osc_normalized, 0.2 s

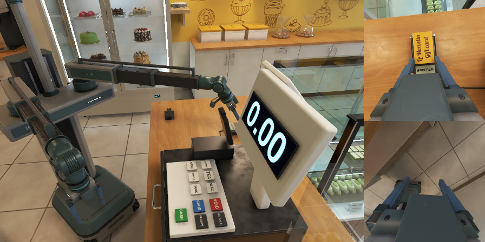R 737 -251 963, 0 0 -100, 0 -100 0, 80. L 882 556 993, 35 34 -87, 70 -71 1, 53. Camera 1305 -401 1654, -54 63 -55, 77 64 -3

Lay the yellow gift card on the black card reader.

[-0.002, -0.003, -0.112, 0.000, 0.000, 0.000, -1.00, -0.001, -0.004, -0.110, -0.008, 0.006, -0.001, -0.24]
